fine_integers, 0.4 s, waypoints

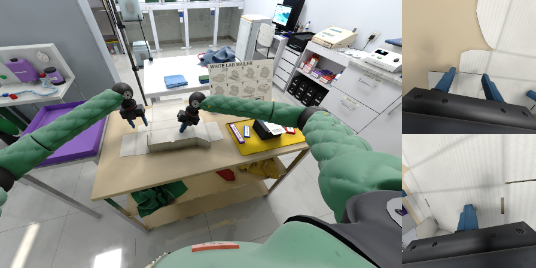R 736 -55 835, 1 46 -89, -1 -89 -46, 0. L 803 170 866, -1 -7 -100, -8 -99 7, 60. Base. Head -14 47. Camera 137 -19 1444, 66 -16 -74, -24 -97 0
73641,-5457,83489,-26594,103,-128,0,80324,16999,86584,30684,-1286,-43,6034,0,0,0,-2431,8207

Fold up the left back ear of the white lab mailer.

73300,-5322,81786,-26650,122,-8,51,81171,16701,83473,30726,-207,0,6034,1,-9,-10,-2426,8205
